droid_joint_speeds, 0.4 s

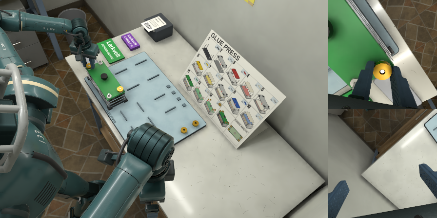R joints 147 22 -115 84 -39 98 -127, 404 -102 437, 0 0 -100, 0 100 0, 110. L joints 64 128 -86 115 -82 68 -123, 160 572 108, 0 0 -100, -95 33 0, 27. Torso joints 390. Base. Camera 393 -297 1054, 7 54 -84, 100 -8 4

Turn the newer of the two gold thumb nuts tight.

[0.00, 0.00, 0.00, -0.01, 0.00, 0.01, 0.00, 0.00, 0.07, 0.00, -0.02, 0.00, -0.02, 0.04, -1.67, 0.82, -0.002, 0.000, 0.000, 0.000]
